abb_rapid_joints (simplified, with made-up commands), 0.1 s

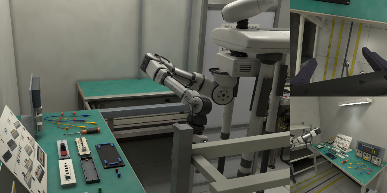R joints 9 112 -94 129 88 -73 90, 502 338 130, 23 15 -96, 53 -85 0, 110. Torso joints 627. Base. Camera 815 1280 677, -15 -95 -28, -99 15 3
MoveAbsJ [9.5,111.5,-93.9,129.2,88.1,-72.9,89.6], v10, fine, tool0;
g_MoveTo 110.0;
Set_torso [626.9];
Set_base [0.0,0.0,0.0];

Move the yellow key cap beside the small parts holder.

MoveAbsJ [9.6,111.4,-94.0,129.1,88.0,-72.8,89.4], v30, fine, tool0;
Set_base [6.1,0.0,-0.7];
